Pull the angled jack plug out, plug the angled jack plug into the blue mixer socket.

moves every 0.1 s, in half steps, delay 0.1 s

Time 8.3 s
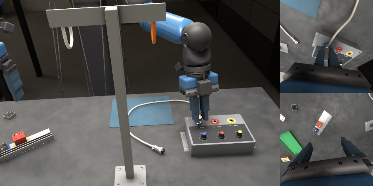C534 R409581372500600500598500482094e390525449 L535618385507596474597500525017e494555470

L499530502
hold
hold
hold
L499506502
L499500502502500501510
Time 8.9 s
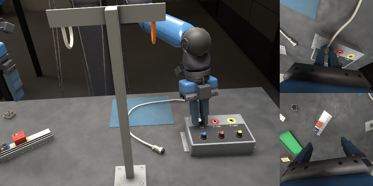C534 R409582372500600500598500482094e390525449 L535621385507596475597500525017e494555470

L499498502
L499498502500500500500
hold
L499496502
L500482500
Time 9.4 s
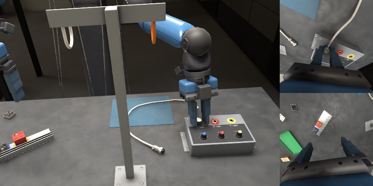C534 R410582371500600500598500482094e390525449 L535621386507597475597500525027e494555470

L501468498
L501472498
L500484500
L500492500
hold
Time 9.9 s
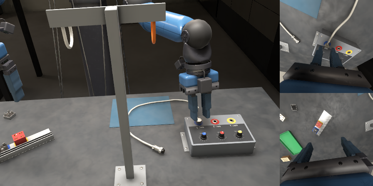C534 R410582371500600500598500482094e390525449 L535615386507597475597500525027e493555471

hold
L500500500500500500473
hold
hold
hold
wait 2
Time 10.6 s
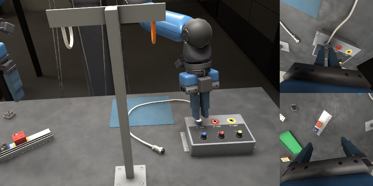C534 R410582371500600500598500482094e390525449 L535615385507597475597500525001e493555471

hold
hold
L500506500
L500516500
L500524500
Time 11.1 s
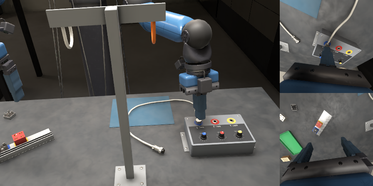C534 R410582371500600500598500482094e390525449 L535617385507597475597500525000e494555470

L499526502
L499518502
hold
hold
hold
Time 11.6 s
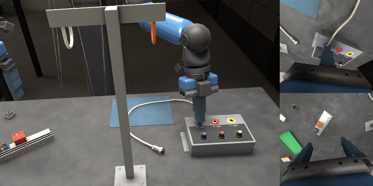C534 R409581372500600500598500482094e390525449 L535619385507596474597500525000e494555470

hold
L499502502
L500480503502500501540
L500450506500500500540
L497430513500500500540
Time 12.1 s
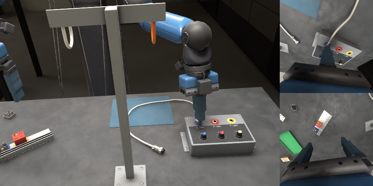C534 R410582371500600500598500482094e390525449 L535614386507597475597500525000e493556471

L493430523500500500540
L492438528500500500540
L493458523500500500540
L497478513500500500540
L500492506502500501539
